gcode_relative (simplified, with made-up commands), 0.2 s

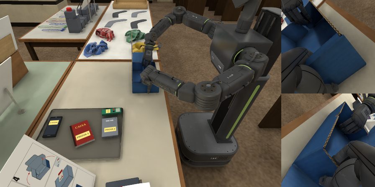R 518 -153 37, 16 -1 -99, 7 100 0, 0, tips 12 31 103, 18 40 105, 2 41 104, -10 41 102, -23 45 92. L 528 85 14, 0 4 -100, -8 100 4, 5, tips 14 -29 104, 18 -46 104, 4 -48 104, -11 -48 102, -24 -49 91. Base. Camera 596 844 642, -2 -76 -65, -100 2 1

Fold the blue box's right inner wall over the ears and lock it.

T1 G91 G1 X-0.9 Y0.7 Z4.2 A0.2 B-0.5 C0.4 S0.0
T2 G91 G1 X0.0 Y0.0 Z0.0 A0.0 B0.0 C0.0 S0.0
